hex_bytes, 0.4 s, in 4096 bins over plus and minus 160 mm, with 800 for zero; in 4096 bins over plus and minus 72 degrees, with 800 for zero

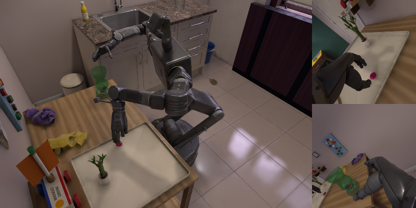R -367 768 1295, 14 27 -95, -99 -3 -15, 96, tips 15 -12 123, 21 104 125, 4 107 125, -13 107 122, -28 103 103. L -191 846 670, 0 100 -5, -7 5 100, 46, tips 15 -16 124, 24 -77 126, 6 -77 126, -10 -40 66, -21 -39 60. Base. Camera 921, 0 68 73, 100 0 0

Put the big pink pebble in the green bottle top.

80080080080080080000080080080080080080080080080080080080080080080080A80F85B80080080089E7FE7F280180082280080181A801800800800800800800800800800
